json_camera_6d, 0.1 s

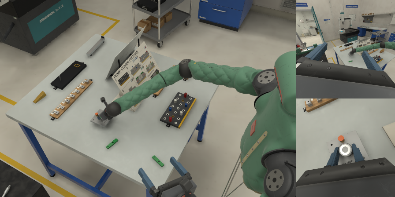R -301 111 1848, -48 23 85, 62 -59 52, 39. L 31 213 885, -53 -57 63, 83 -17 53, 110. Base. Camera 1491, -3 -67 -74
{"right": {"position": [-0.301, 0.111, 1.848], "rotation": [-0.616, -0.775, -0.142, 0.622, -0.589, 0.515], "gripper": 0.039}, "left": {"position": [0.031, 0.213, 0.885], "rotation": [0.191, -0.805, -0.562, 0.829, -0.174, 0.531], "gripper": 0.110}, "base": [0.000, 0.000, 0.000]}

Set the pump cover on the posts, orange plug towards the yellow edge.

{"right": {"position": [-0.274, 0.108, 1.840], "rotation": [-0.686, -0.696, -0.212, 0.485, -0.655, 0.580], "gripper": 0.029}, "left": {"position": [0.032, 0.213, 0.886], "rotation": [0.190, -0.805, -0.562, 0.829, -0.174, 0.531], "gripper": 0.110}, "base": [0.000, 0.000, 0.000]}
